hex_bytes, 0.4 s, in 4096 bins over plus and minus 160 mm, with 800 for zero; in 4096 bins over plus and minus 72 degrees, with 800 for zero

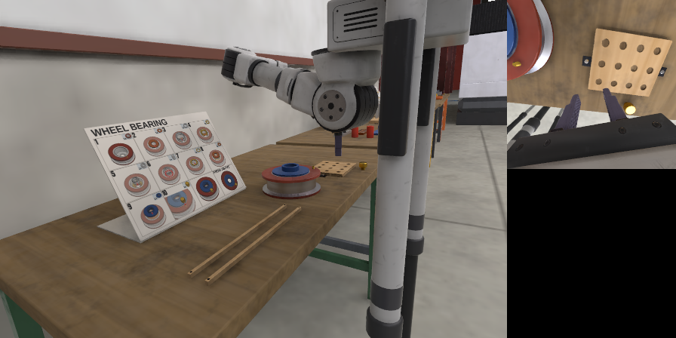R 285 229 1040, 0 100 1, 23 -1 97, 42. Base. Camera 324, -2 25 97, 100 7 0

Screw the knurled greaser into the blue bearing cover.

490B578B97F77F68519DD800800800
